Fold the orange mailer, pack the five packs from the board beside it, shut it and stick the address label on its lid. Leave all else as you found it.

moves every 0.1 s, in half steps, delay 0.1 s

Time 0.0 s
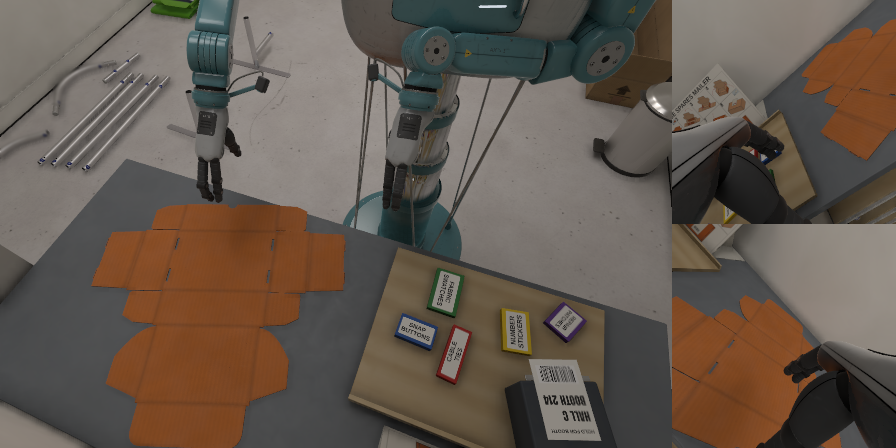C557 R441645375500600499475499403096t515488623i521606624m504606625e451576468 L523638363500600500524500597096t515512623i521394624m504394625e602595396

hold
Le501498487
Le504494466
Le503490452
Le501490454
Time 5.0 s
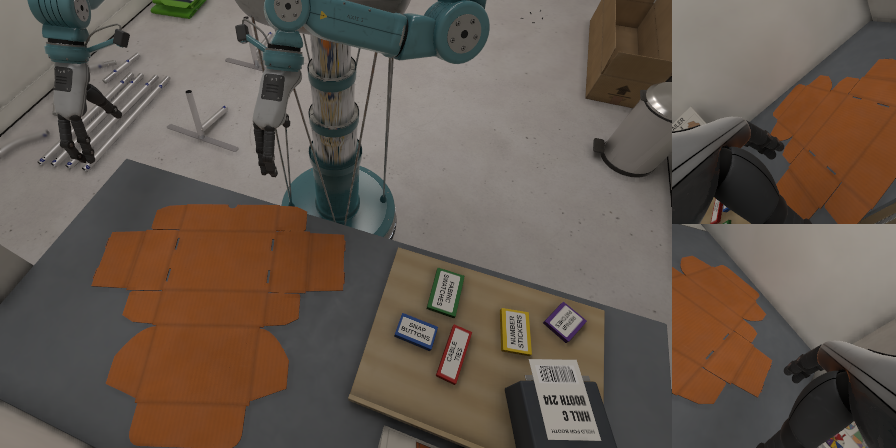C557 R381629387500600503479503402096t515488623i521606624m504606625e389583484 L470625374500600502522498598096t515512623i521394624m504394625e546592405

R507462412500490500500 L526470430501490498500
R507462412502490500500 L526470428502490500500
R509464411502492500500 L526472428502490500500
R509464411500492500500 L526472430500490500500
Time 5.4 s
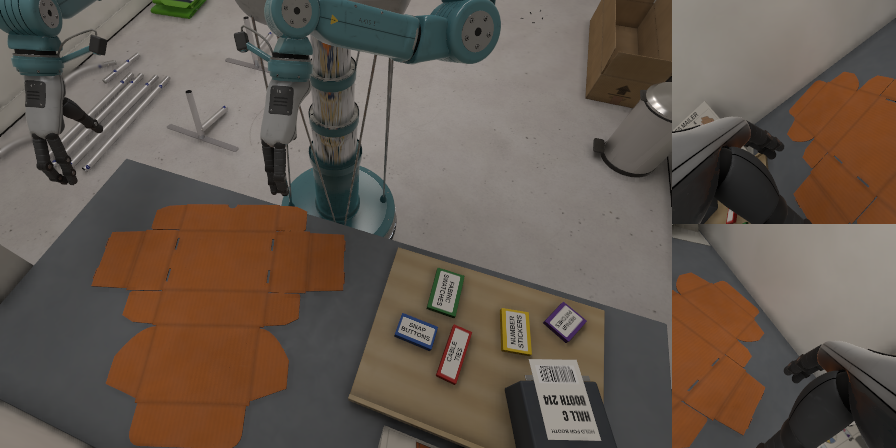C557 R383621368500600504486504401096t515488623i521606624m504606625e389581464 L475619358500600504514496599096t515512623i521394624m504394625e548588399

R507462412500490500500 L526470430500490500500e506476466
R507462412500490500500 L526470428500490500500e506474464
R507464412500490500500 L528470427502490500500
R509466418500490500500 L525474434502492500500
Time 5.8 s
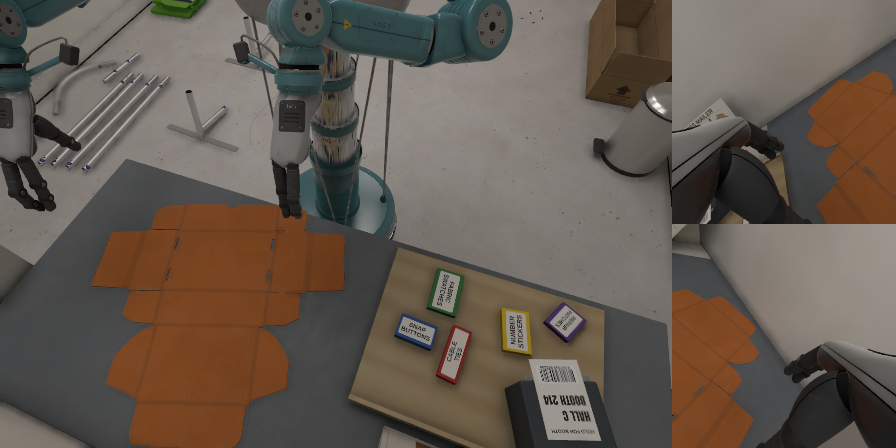C557 R385614349500600505493505400096t515488623i521606624m504606625e392574444 L481613343500600505507495600096t515512623i521394624m504394625e549583391

R506476447 L515482459
hold
R498500500 L500498500
hold
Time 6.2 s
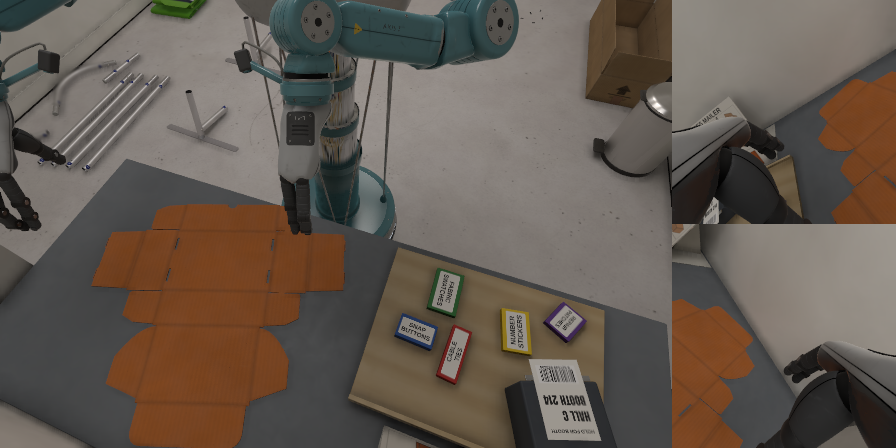C557 R386610340500600506496506400096t515488623i521606624m504606625e395566432 L484610336500600506505494600096t515512623i521394624m504394625e549580387

L500502500
R500506500 L500508500500498500500e495510505
R500516500e503518497 L500516500e492524508
R500528500e503532497 L500528500e490538511
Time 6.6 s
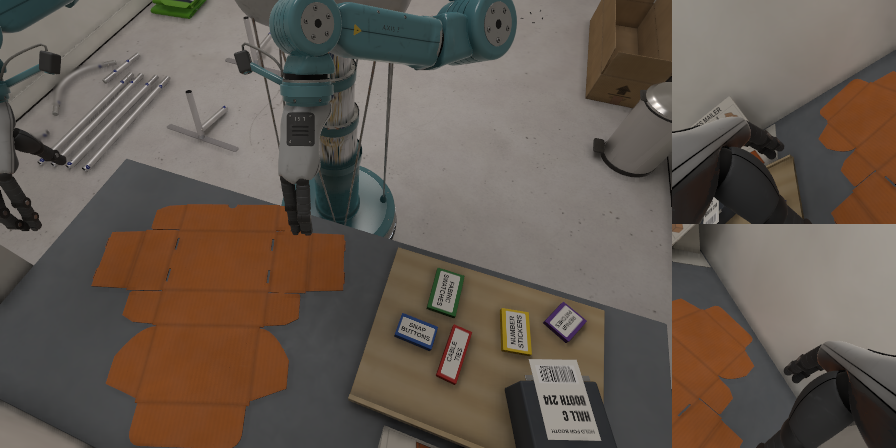C557 R385611340500600505496505400096t515488623i521606624m504606625e395567432 L484611336500600506504494600096t515512623i521394624m504394625e549581388

R500540500e501542498 L500538500e490550511
R500548500e500548498 L500546500e491556513
R500554500502500500500e501550498 L500554500e489558515
R500550500e501548498 L500550500e492554510
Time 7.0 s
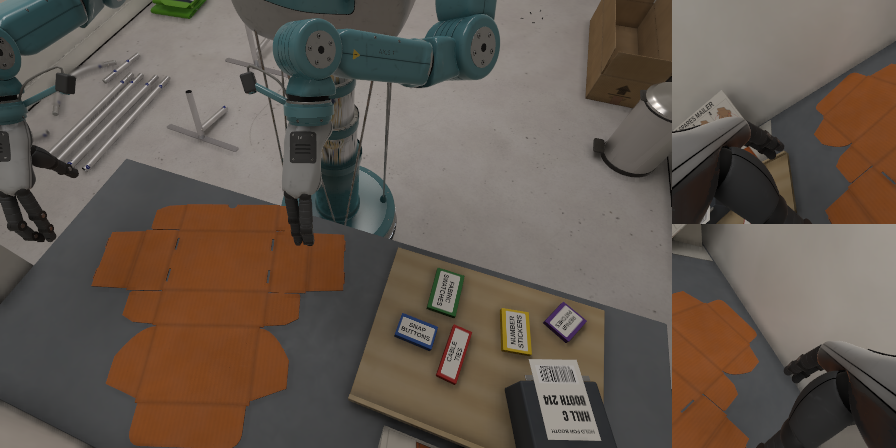C557 R385621340500600506496506400096t515488623i521606624m504606625e396578432 L484621336500600506504494600096t515512623i521394624m504394625e546594391

R500544500e498548499 L500544500e493550506
R500540500e496548501 L500540500e493548504
R498542500e498548500 L500542500e493550504
R498544500e498550500 L500544500e493550504
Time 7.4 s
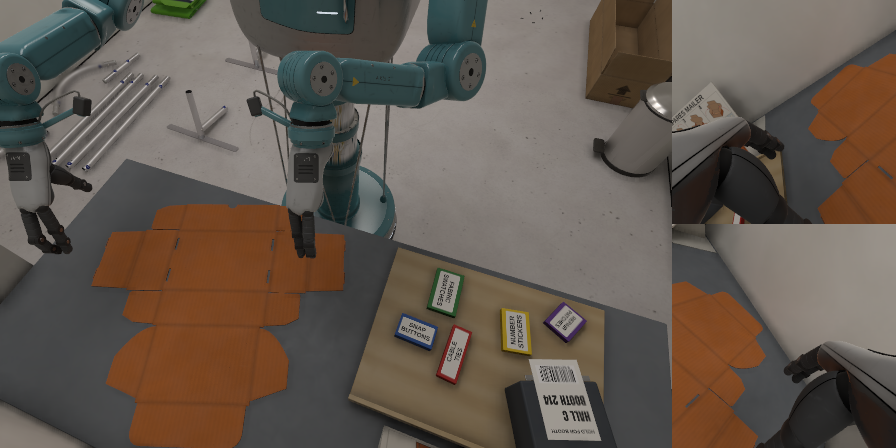C557 R386630340500600506496506400096t515488623i521606624m504606625e395586432 L484629336500600506504494600096t515512623i521394624m504394625e545602392

R500542500e496550499 L500542500e494550501
R500542500e496550499 L500542500e494550501
R500544500e496550499 L500544500e493550504
R500544500e496550499 L498544500e493550504
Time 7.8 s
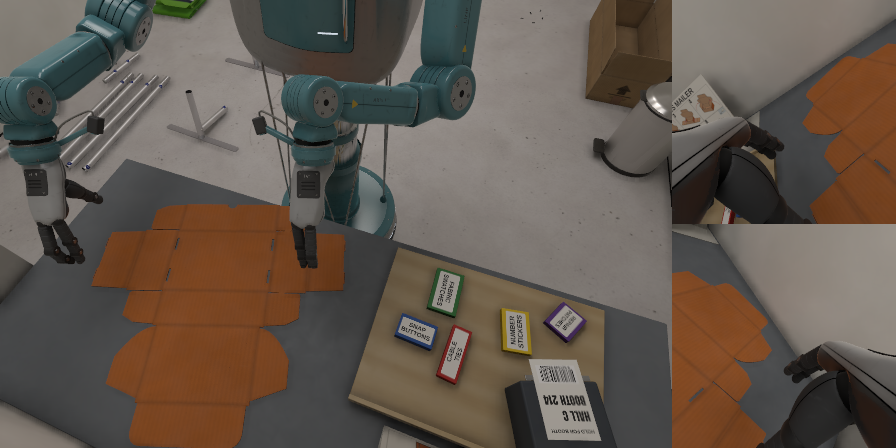C557 R385639340500600506496506400096t515488623i521606624m504606625e395597432 L484639336500600506504494600096t515512623i521394624m504394625e544613393

R500544500e496550499 L498544500e493550504
R502542500e496550499 L500542500e493550504
R500540500e496550499 L502540500e492550502
R500542500e496550499 L500542500e493550504
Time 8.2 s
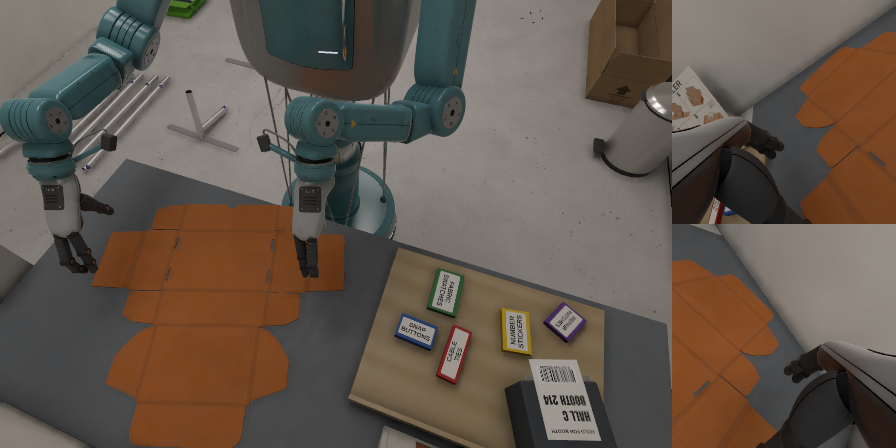C557 R386648340500600506496506400096t515488623i521606624m504606625e394607431 L484648336500600506504494600096t515512623i521394624m504394625e543624394

R500542500e496548499 L500542500e491550504
R500538500e496548499 L500540500e491550504
R500536500e494548499 L500538500e489550505
R500534500e494548499 L500534500e486550503
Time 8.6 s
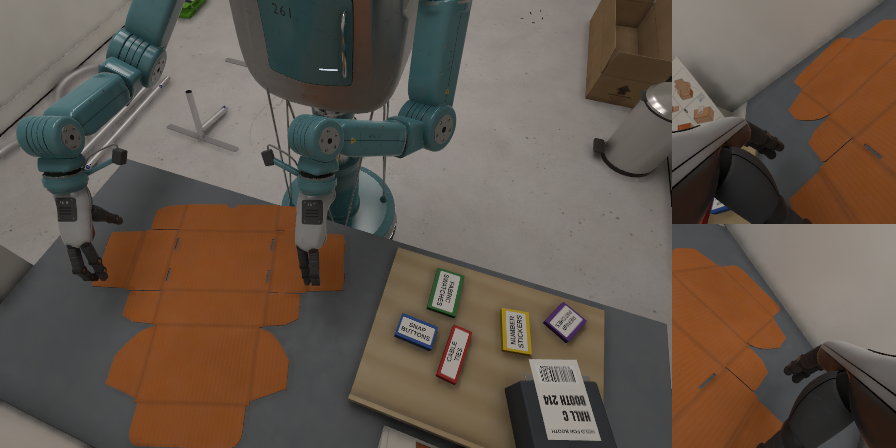C557 R385657340500600506496506400096t515488623i521606624m504606625e393618431 L484657336500600506504494600096t515512623i521394624m504394625e541635395

R500524500e493542498 L500524500e484544504
R500512500e496526499 L500512500e485528506
R500502498498500500500 L500502500e489510507
hold
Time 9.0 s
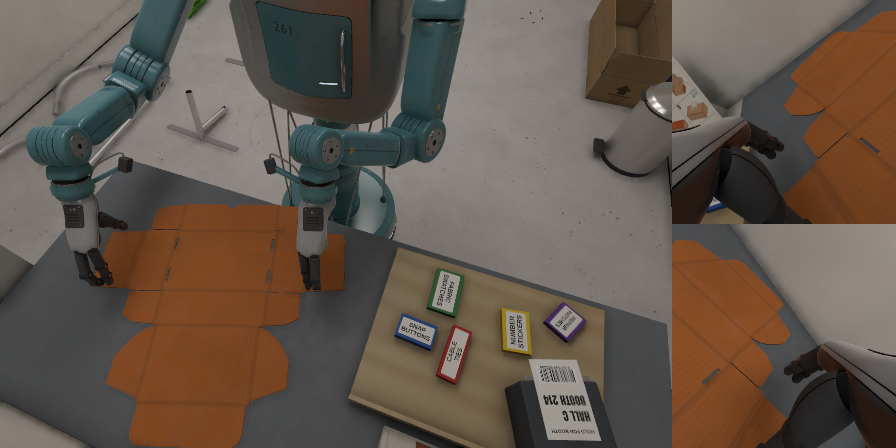C557 R385661340500600505496505400096t515488623i521606624m504606625e391626431 L484660336500600505504495600096t515512623i521394624m504394625e538644396

R500502502
hold
R500502500
R500520500 L500520500e514502499
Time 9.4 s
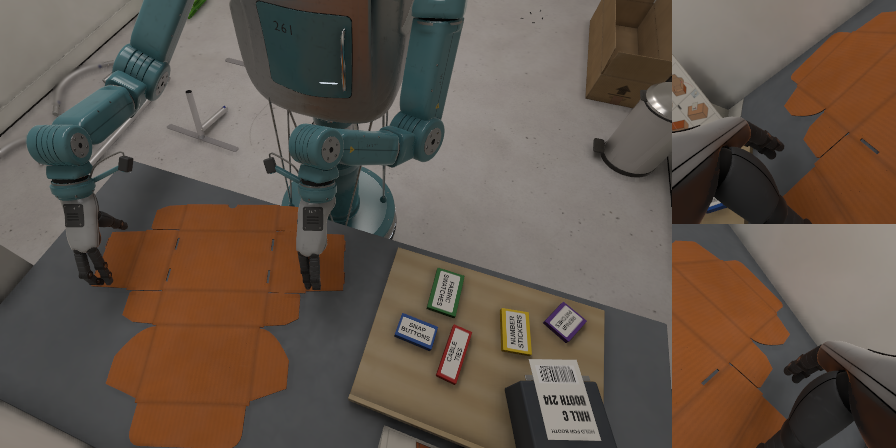C557 R385661340500600505496505400096t515488623i521606624m504606625e392626431 L484661336500600505504495600096t515512623i521394624m504394625e537643396

R498558500 L498560500500502498500e539500493
R498580500 L500582500e546498493
R498570500 L500570500e532502503
R503546505500500500500 L495548505
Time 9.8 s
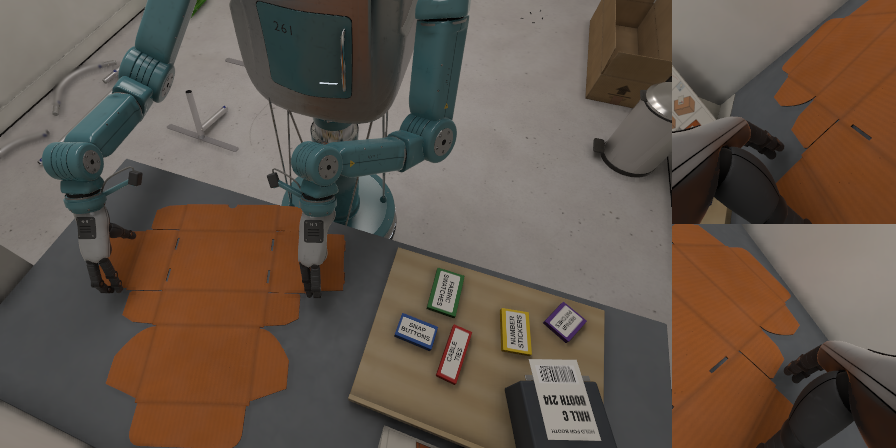C557 R385672340500600505496505400096t515488623i521606624m504606625e393628432 L484672336501600505505495600096t515512623i521394624m504394625e543643395

R514526515 L487528515
R523512527500504500500 L490512517499504502500e509500502
R531508542500510500500 L507506513500510502500e528498495
R536506553502516500500 L524506505502516500500
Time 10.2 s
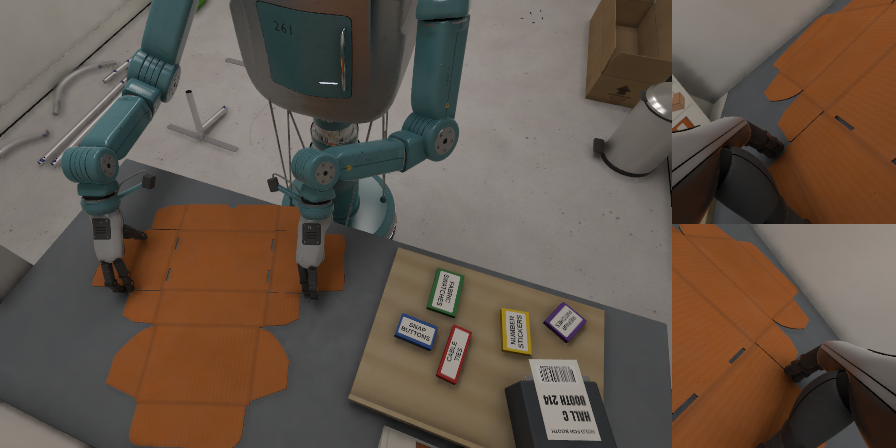C557 R388677344500600505494505400096t515488623i521606624m504608625e395632436 L482677338500600504506496600096t515512623i521394624m504391625e545644397

R537506559504518499500 L531504501502516500500m500503501
R537506559504516499500m501497501 L531504501502516500500m499504501
R538506557504516499500 L529504501504516499500
R538506557504518499500m501496501 L529504499504518499500
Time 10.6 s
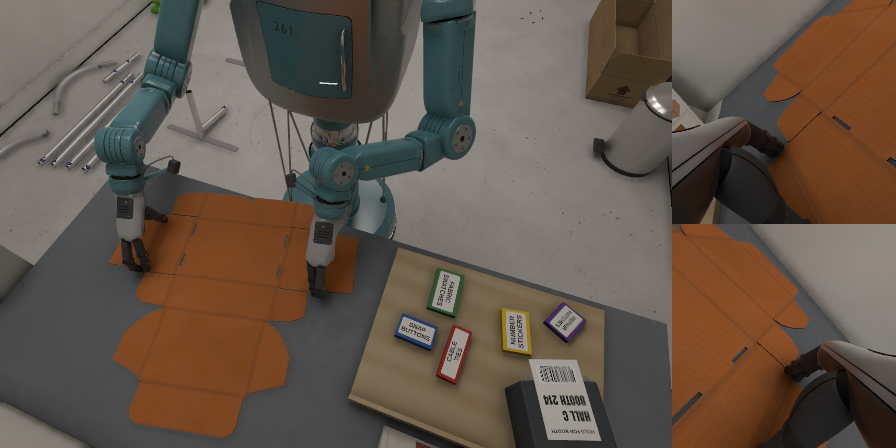C557 R396677355501600504482504402096t515488623i521606624m504608625e397639447 L487677338501600504519496598096t515512623i521394624m505392625e553643396

R538504557504518499500i500499501 L529504499502518500500m499503501
R540506556504516499500 L527506502502516500500m499503501
R542506556504516499500m500496501 L525506502504516499500
R534506545504514499500 L521504503504514499500m498503501
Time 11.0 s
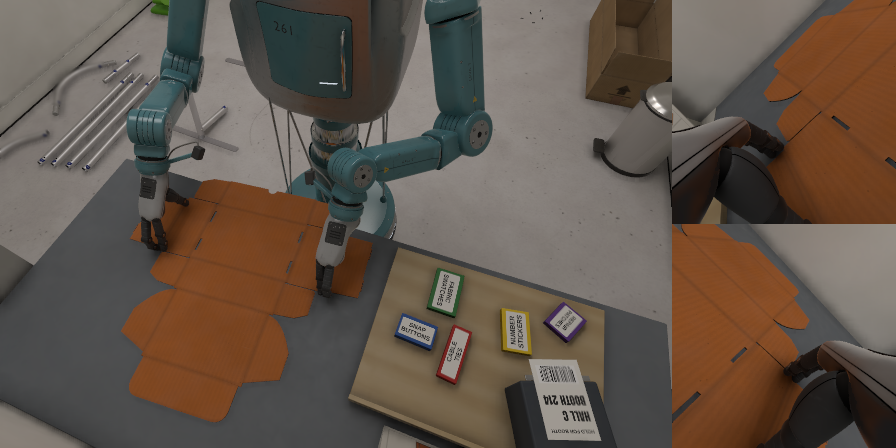C557 R404677367501600504470504405096t515488623i521605625m504607625e402644458 L493677338501600503531496595096t515512623i521394624m505393625e561642396

R518506524 L515504503
R506506509 Lm498504501
Ri500502499 Lm499504501
Rm501497501
R503490505502498500500 L498490499501502498500
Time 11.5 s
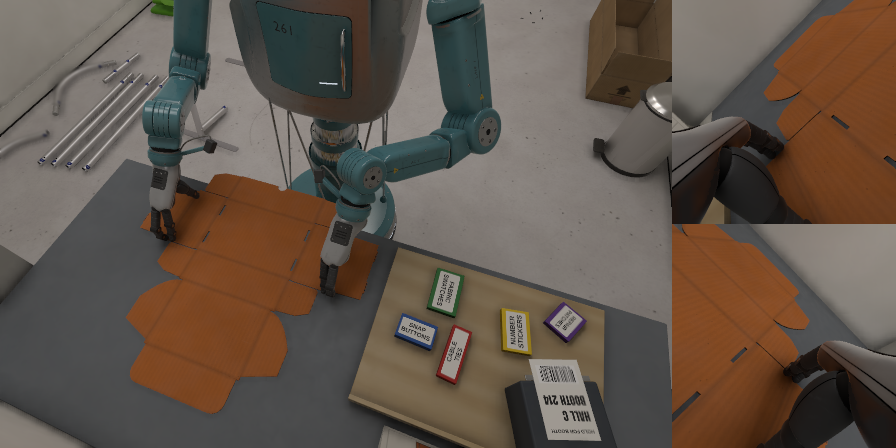C557 R407677371502600504465504406096t515488623i521604625m504607625e405646462 L495677339501600504536496593096t515512623i521394624m504393625e565641396

R509454512498496499500i500503499 L486460495501508498500
R514436525492490500500 L467446490500516500500m500501500
R525456543484482502500i500503499m500501499 L446466482500526502500m501498499
R534482554478478501500m499502499 L433492477500532502500m501497499
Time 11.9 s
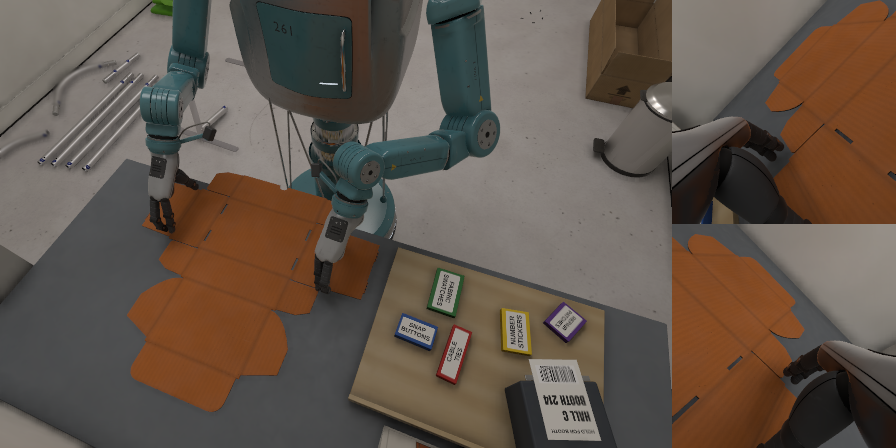C557 R409669374502600501469501405096t515488623i521605625m505604626e404646464 L492671337502600504541496591096t515512623i521394624m503397626e563639392

R538494557474476502500 L428500476498534500500
R538496557474474502500 L429502478499534502500
R536496557474474502500m500501500 L429502478499534502500
R536496557474476502500 L430502476499534502500
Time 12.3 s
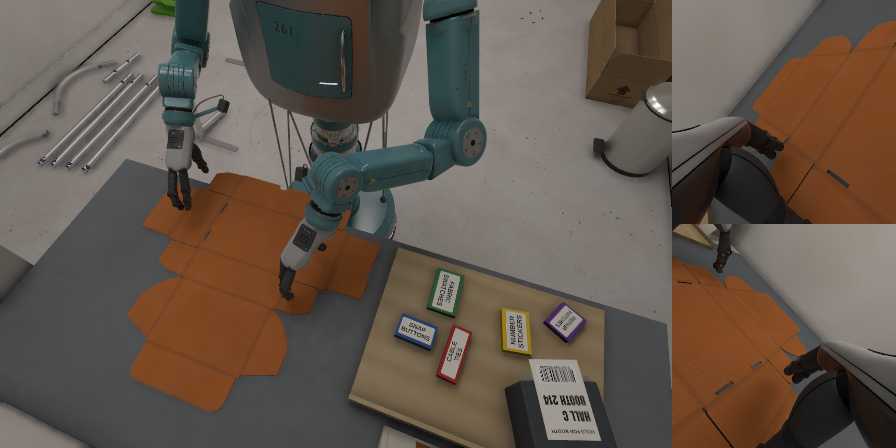C557 R417666385501599483486483402096t515488623i521606624m504606625e402644485 L477670333502600503562496578096t515512623i521394624m504394625e553636384

R536496557474476502500 L430502476499534502500
R536498557475476500500 L428504476499536502500
R536500555475476500500 L428504476497536503500
R537504551473476500500 L431504478497534503500
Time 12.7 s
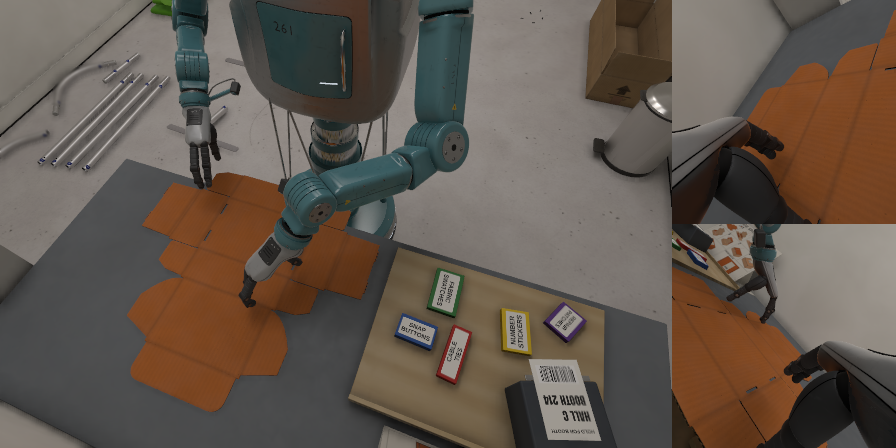C557 R425665398505593463506462407096t515488623i521606624m504606625e400632510 L460671327502600501582498557096t515512623i521394624m504394625e538630376

R541514543473476498500 L433508479499532502500
R543524535474478494500 L444518483499526502500
R542532529473478490500 L468528487499516502500
R543538525473478490500 L488534495
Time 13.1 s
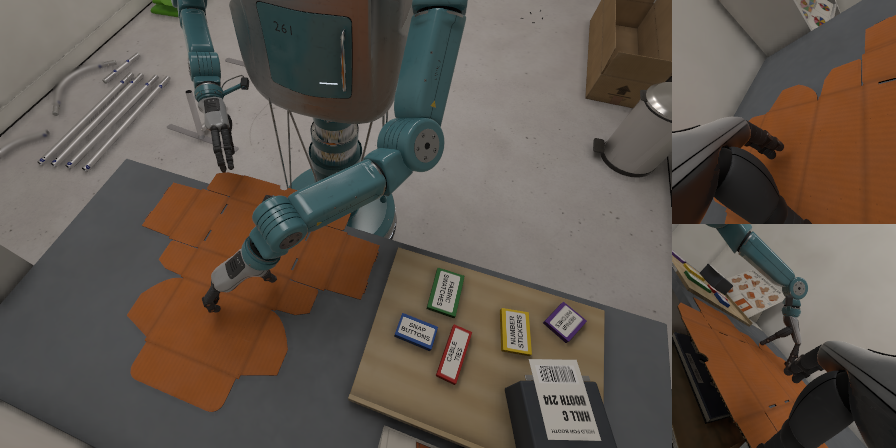C557 R433667406513585449518447417096t515488623i521606624m504606625e400625518 L448673323501600500592499540096t515512623i521394624m504394625e528624372

R545540524473478490500 L498534499500502500500
R544538522472478488500 L500530500
R543538523472478488500
R541548517475478490500
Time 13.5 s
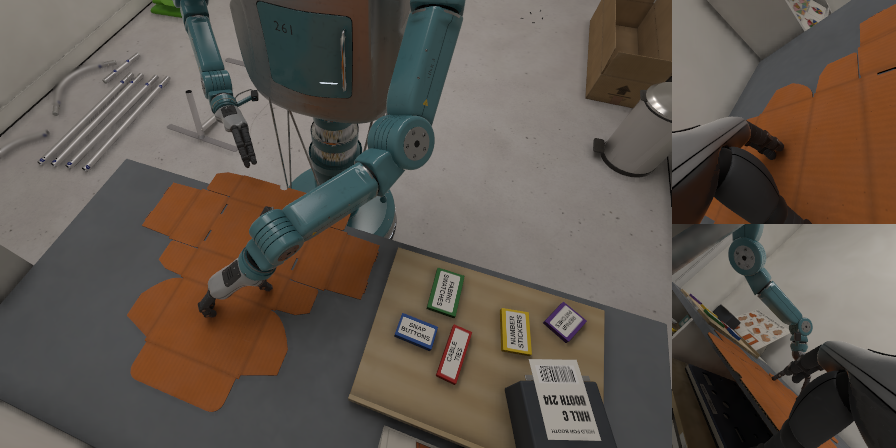C557 R444675411528571436526430433096t515488623i521606624m504606625e400626517 L446677322499600499593501536096t515512623i521394624m504396624e525624373

R544562510480480493500 Lm500497501
R541574500484482494500
R536584487490484494500 Lm500496501
R522574472497488497500 Lm499495501
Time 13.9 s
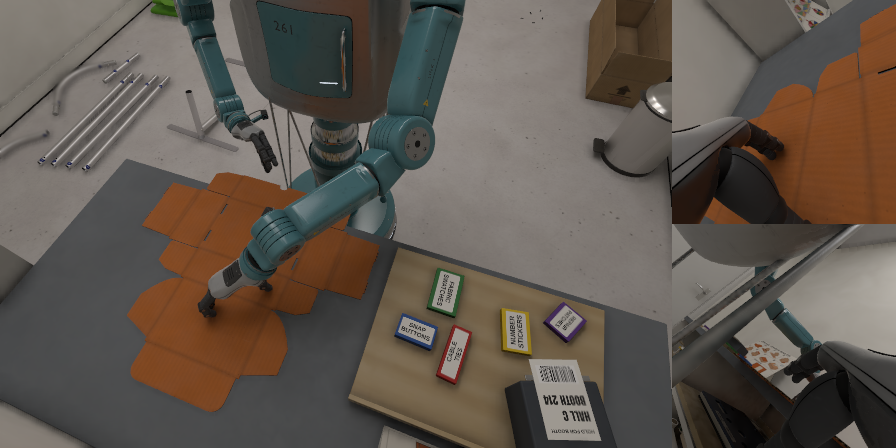C557 R454687414542558430530419450096t515488623i521606624m504606625e403634508 L446677322498600498593502536096t515513623i521394624m504396625e525624373

R502544456500492500500
R486518444 Lm499494501
R479504439 Lt500499500
R480484451 Lm499493501
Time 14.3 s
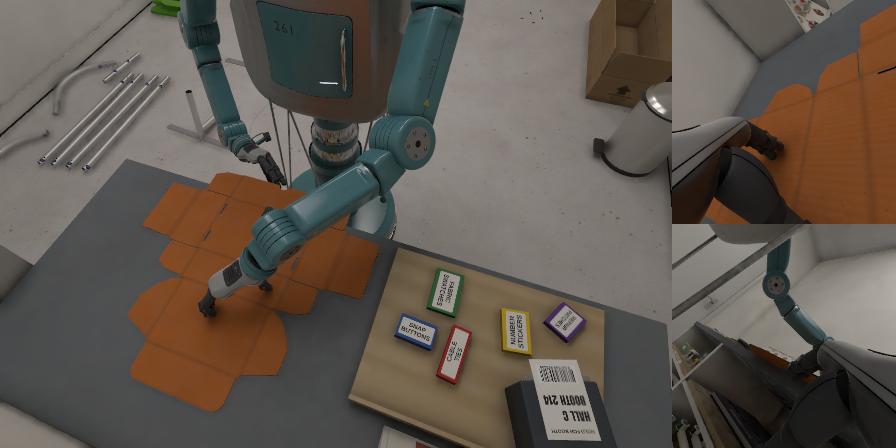C557 R456697406547556432532417454096t515488623i521606624m504606625e405642495 L446677322498600498593503536096t515513623i521394624m504396625e525624373

R490448474504500501500
R493420489 Lm499493500
R494412491505500503500 Lm499492499
R492414483505500503500
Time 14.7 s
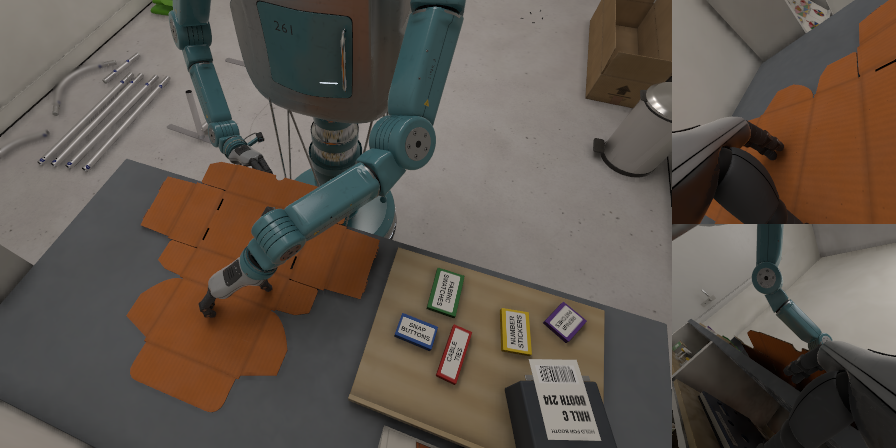C557 R453685399547558433533419452096t515488623i521606624m504606625e397638496 L446677322498600498593503536096t515513623i521394624m504394626e525624373

R490414478505500503500
R489416470505500503500 L505520503t501498501
R485420463505500503500 Lm500498500
R481424457505500503500m500502500
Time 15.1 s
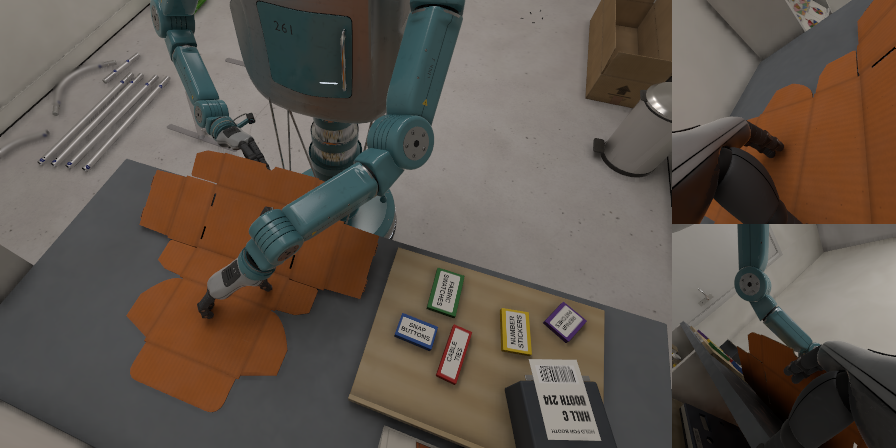C557 R451670395545562435535421449096t515488623i521606624m504606626e390633496 L445677322499600499593501536096t515513623i521394624m504391625e525624373

R480428451505500503500 Lt501498500m500499500
R479434446505500503500m499502499 Lm501500500
R475438440505500503500
R482462459 Lt502497501m500501500
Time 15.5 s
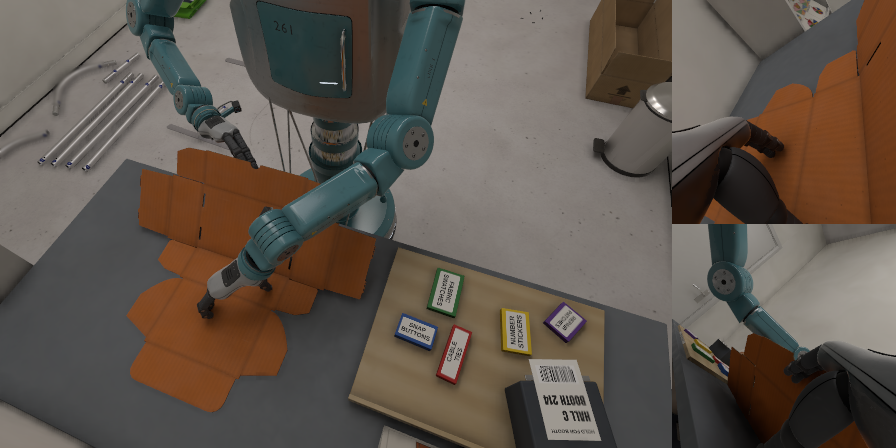C557 R447654385543565438537424446096t515488623i521606624m504606626e379628487 L445677322499600499593501536096t515513622i521394624m504391625e525624373

R501508504498500499500 Lt502496501
R516546541495500497500 Lt501495501m500502501
R521562554495500497500 Lt501494501m500503501
R521568551495500497500 Lt501494501m500504502
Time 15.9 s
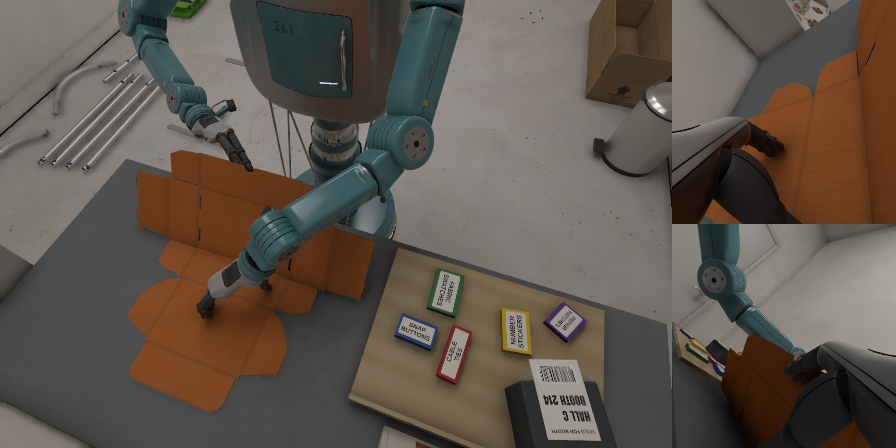C557 R447654385543565438537424447096t515488623i521606624m504607625e379628486 L446677322499600499593501536096t515512622i521394624m504390624e525624373

R519574545495500495500m500501500 Lm500505502
R516578539 Lt501496501m500506502
R514582534497500497500 Lm500507502
R510568524497500497500
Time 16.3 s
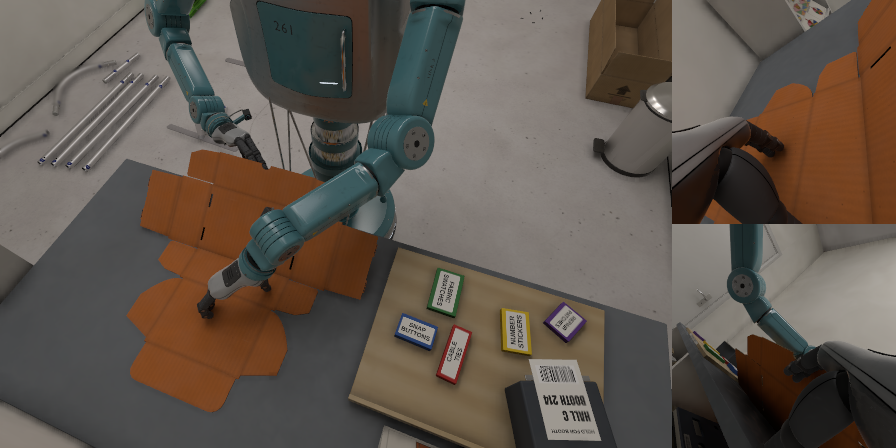C557 R451669395545561435535421450096t515488623i521606624m504608625e389633496 L446677322499600499593502536096t516510623i521394624m504390624e525624373

R505536511m500499501 Lm500507502
R500510502500500500500 Lm501508502
Rm500499500
Lm501509502
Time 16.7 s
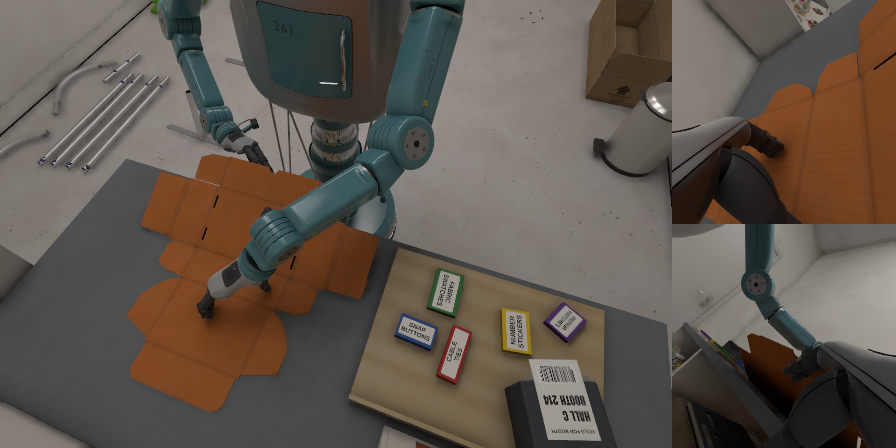C557 R453678398546559434534420451096t515488623i521606624m504607626e395636497 L445677321498600499593502536096t516511623i521394624m504391625e525624373

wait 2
R499500496 Lt500495501m501510502
hold
Lm500511502
hold
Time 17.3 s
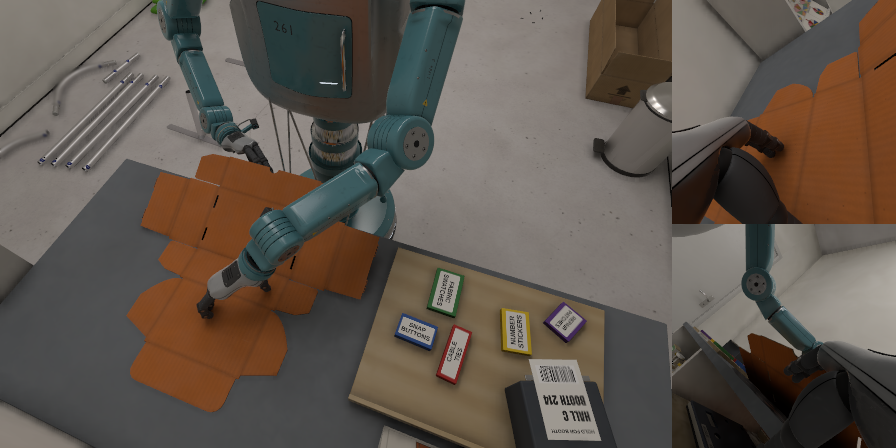C557 R452678398546560434534420451096t515488623i521606624m504607625e394636497 L445677321499600499593502536096t516511623i521394624m504391625e525624373

Lt500496501m501512503
hold
R503500505 L507510504m501512503
R515496536505496503500 L507474504m501512502
R524490558508492508500 L511434503503500497500
R523476542513486513500 L529412499505500503500t500503500m500499499
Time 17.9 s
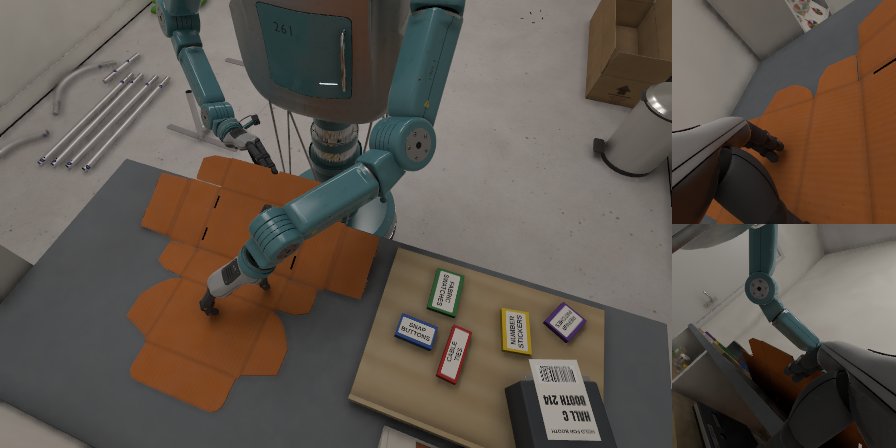C557 R454677403546562436536421450096t515488623i521606624m504607625e394635499 L446674322499600500593501536094t516507623i521394624m505402627e526624373

R515466513521480518500 L555424497512502505500t499504500m499492498
R509462496524478521500 L578450491517502510500t499504499m499491498
R507464494523478519500 L592468490518504514500
R505466497521480518500 L593478494518504514500
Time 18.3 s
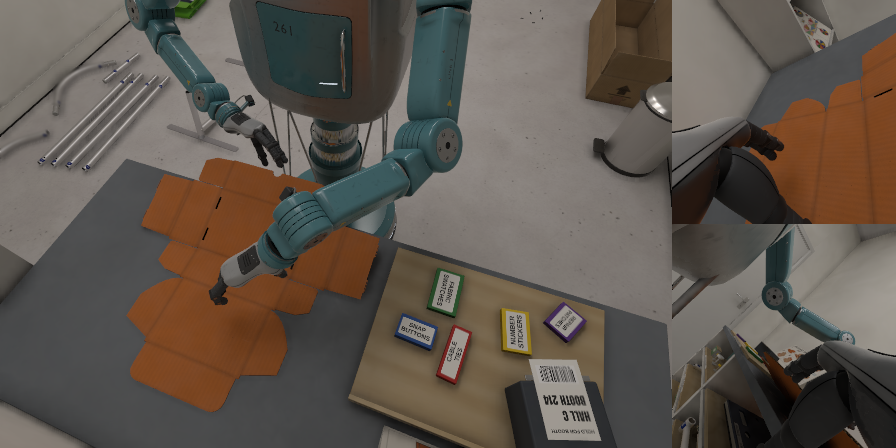C557 R458670406544576452553435446096t515488623i521606624m504607625e380626494 L458659321493600507593504536096t515512623i521394624m504395625e537623370

R505468495519482518500 L587480493516504515500
R506468490519482518500 L585482494515504513500
R507464488517482520500e463442398 L587480493517502512500
R509458486518480522500e477446405 L589480493518502514500
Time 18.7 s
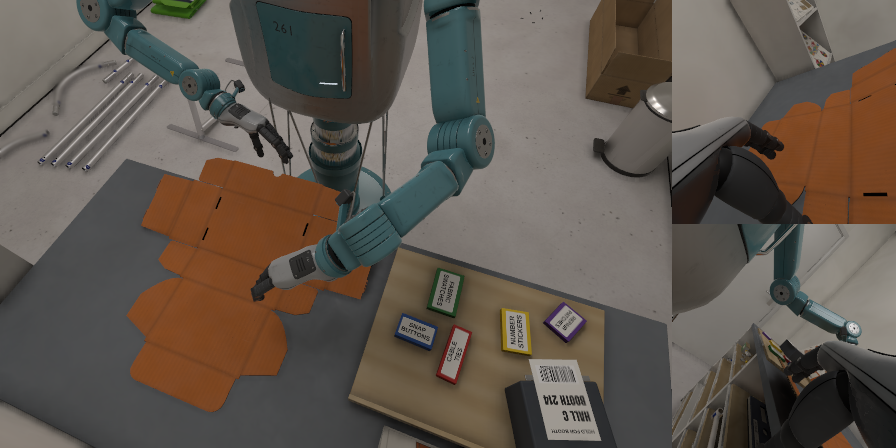C557 R459664405538587469568451446096t515488623i521606624m504607625e366614473 L477655321483597519594510534096t515512623i521394624m504394625e552624371

R513452485518480524500 L595480493518504514500
R514450482519480526500 L592480490520502514500
R515448478517478529500 L573486486524494513500
R515456468515480527500 L548494484527486510500
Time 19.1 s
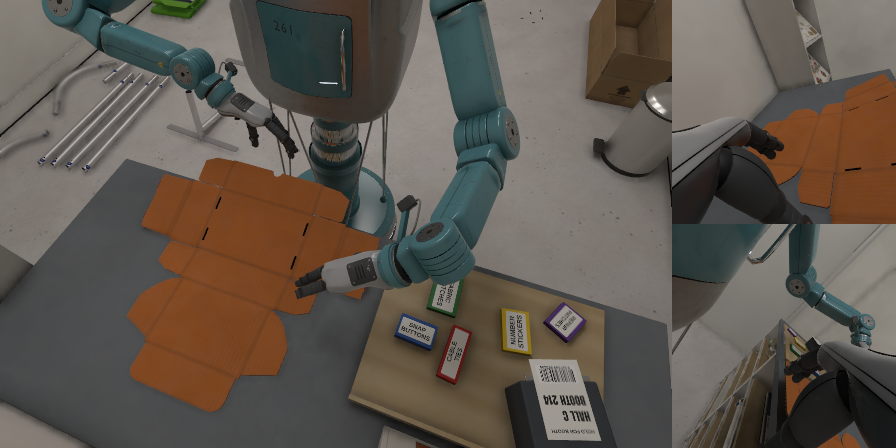C557 R461653402521597487585475453096t515488623i521606624m504607625e364599446 L497650319472590533592515536096t515512623i521394624m504394625e564622372

R511474444510484524500 L521502485528480504500
R507494418503488522500 L500506484527476502500
R507508404498492519500 L490510484527474500500
R506518398494494518500 L488512484527474500500
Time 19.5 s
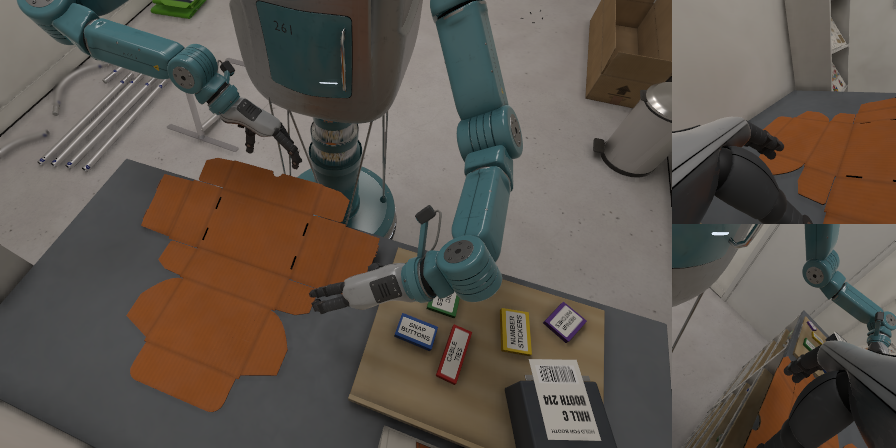C557 R462651389507599492591490460096t515488623i521606624m504607625e369591430 L499650316464582545585510551096t515512623i521394624m504394625e564621371

R504522398492494516500e550482436 L490512484527474500500
R500534405489494515500e547494447 L490510484527474500500
R497558427481498513500e536524471 L488510484524474498500e495496495
R494574456474500512500e522554497 L488510484524476498500
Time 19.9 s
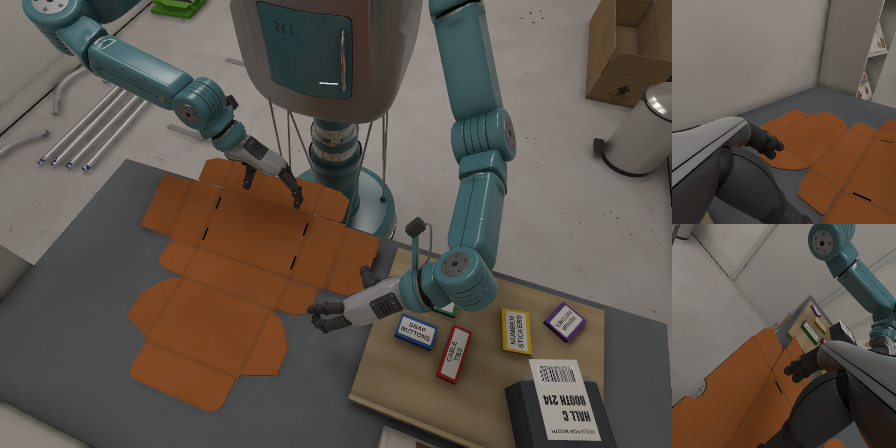C557 R462657368495599486594499465096t515488623i521606624m504607625e380587416 L496652313455572552574498567096t515512623i521394624m504394625e561621370

R497566486468502514500 L490508486525476500500
R501554506464502513500 L489512488527474500500
R505544513462502511500 L490510486527474500500
R503538514462502511500 L490510486525474500500
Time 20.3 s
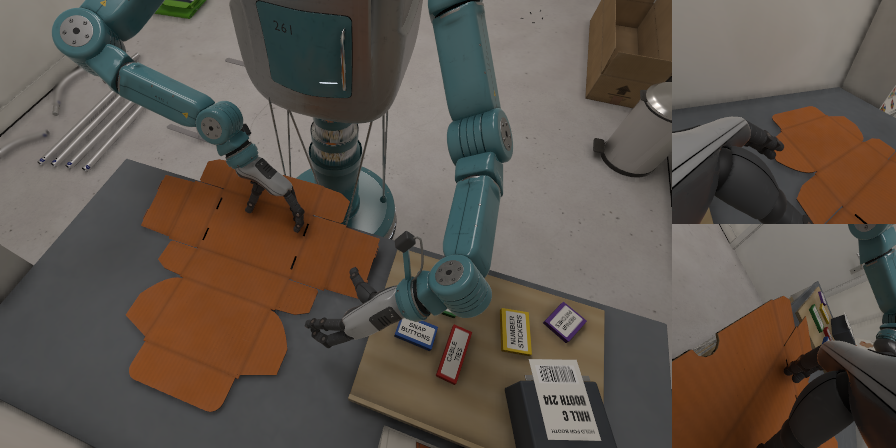C557 R462670365486592464593500464096t515488623i521606624m504607625e383600417 L494654310445562556560483578096t515512623i521394624m504394625e559621369

R502534510462502513500 L490510486525474500500
R502532508464502513500 L488512486527474500500
R501532506467502510500 L490510486527474500500
R501530504475500508500 L490510486525474500500
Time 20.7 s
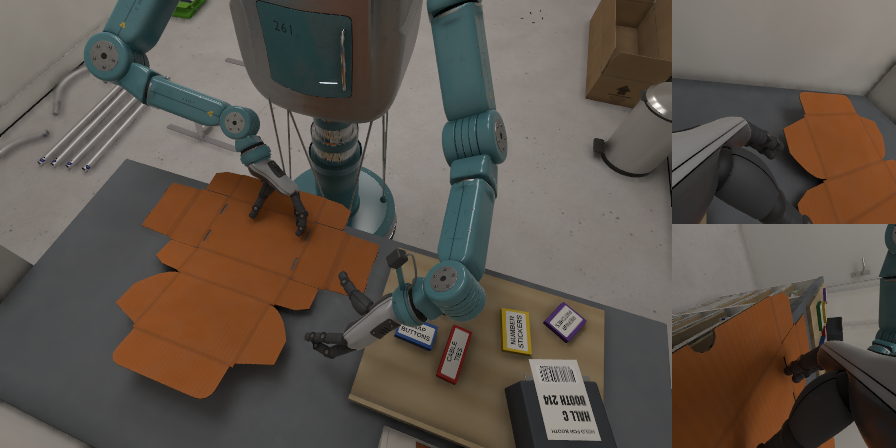C557 R462677366478578441593498463096t515488623i521606624m504607625e385616427 L491656307434551556545467583096t515512623i521394624m504394625e557621369

R500520502487500505500 L488512486525474500500
L487520489522480499500
L483538496512490499500
Rt504501500i504500500 L480554503
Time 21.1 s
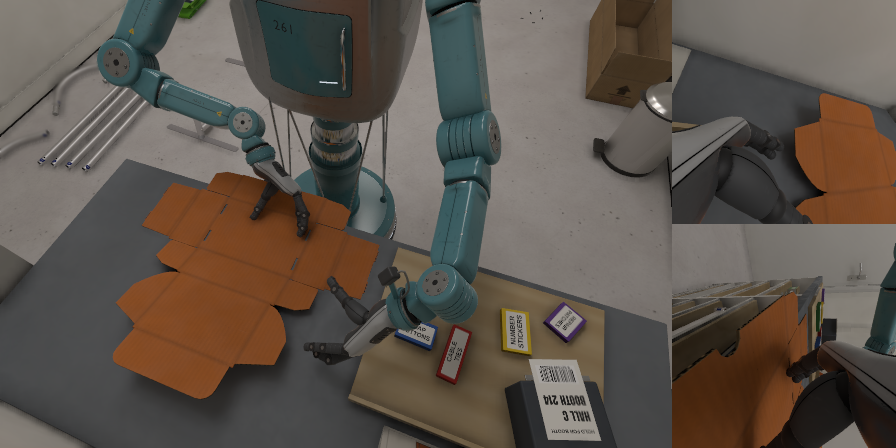C557 R463678366477572434593496463096t512487622i517606624m504607625e386622432 L488658305425542552531453583096t515512623i521394624m504394625e554621369

Rt504501501 L479560507
R496512499t505502501i505500500 L483550506
Rt506503501 L490528502
R496512499i506501500 L496508499
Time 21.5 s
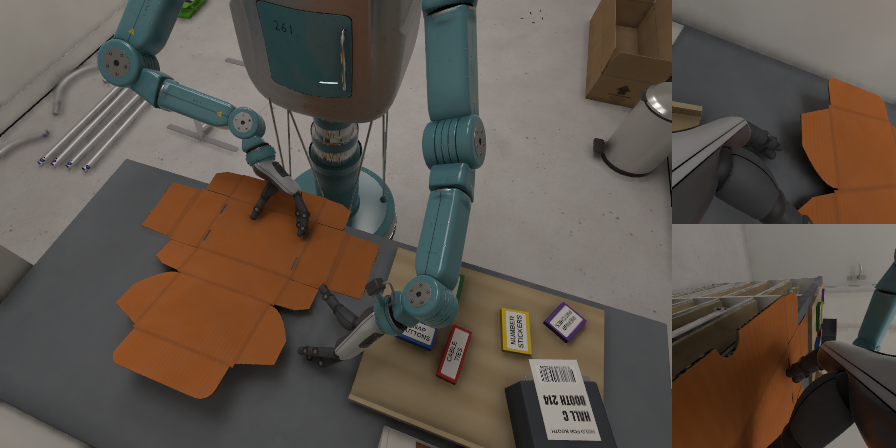C557 R463678366477572434593496463096t513486622i518605624m504607625e387622432 L484669307425541552531453583096t515512623i521394624m504394625e548622369

Rt506503501i506501500
Rt506504502i507501500
Rt507504502i507501500
Ri508501500
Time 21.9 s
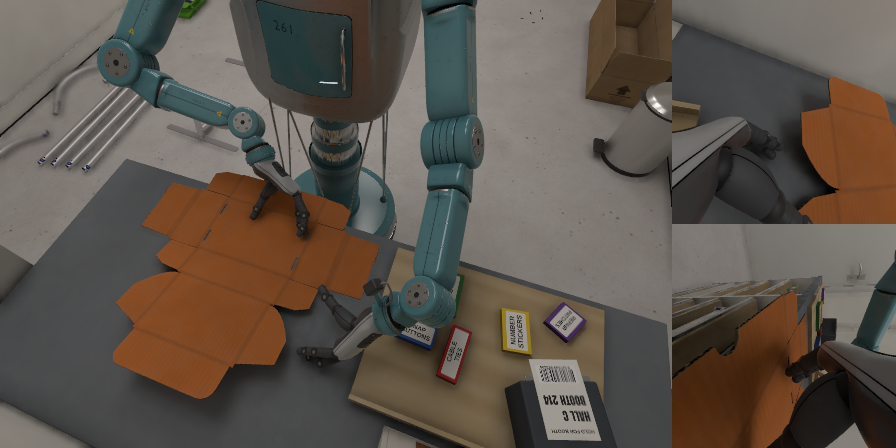C557 R463678366477571434593496463096t514487622i519605624m504607625e386622432 L484670306425542552531453583096t515512623i521394624m504394625e547622369

L501502498
Rt507504501i508500500
hold
hold
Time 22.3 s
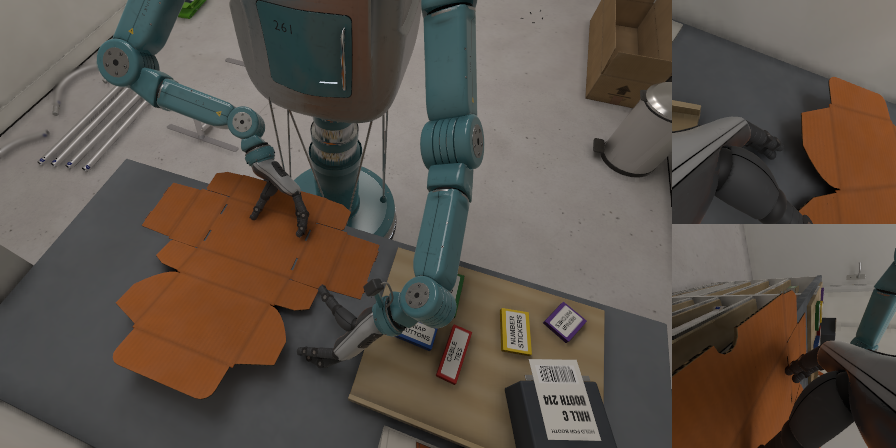C557 R462677366477571434593496463096t515487623i520607624m504607625e386622432 L484670306425542552531453583096t515512623i521394624m504394625e547622369

Lm500499500
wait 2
Ri508499501
Rt507505501
Rt507506501i508498501
hold
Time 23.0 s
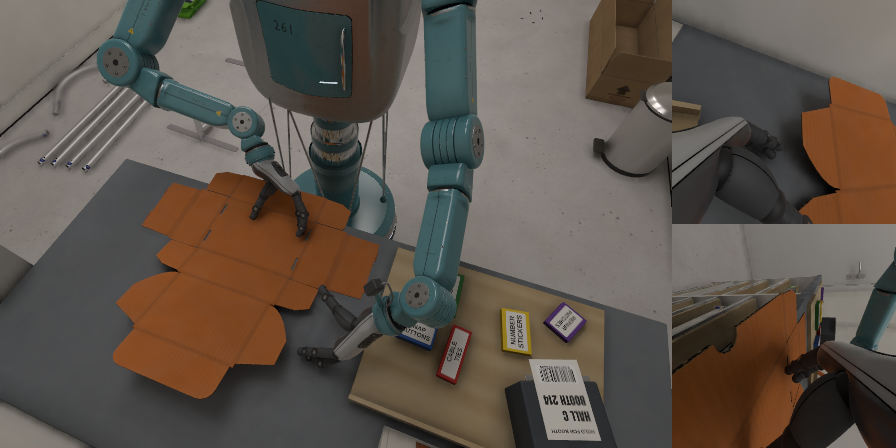C557 R462677366477571434593496463096t515487622i521606624m504607625e386622432 L484670306425542552531453583096t515512623i521394624m504394625e547622369

Ri507498501
Rt506504500 Lm500499500
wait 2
Rt508503500i507497501
Rt507502501
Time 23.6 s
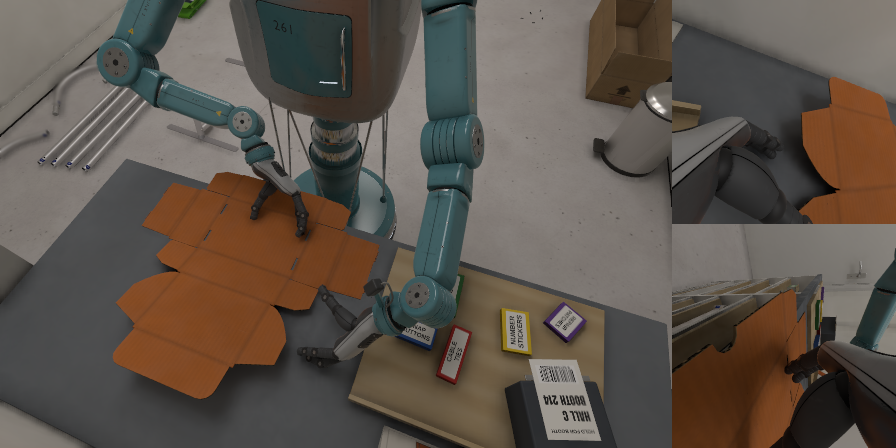C557 R462677366476571434593496462096t515489622i522607624m504607625e386622432 L484670306425542552531453583096t515512623i521394624m504394625e547622369

Ri506496501 Lm499499500
Rt507503501
Ri506497501
hold
hold
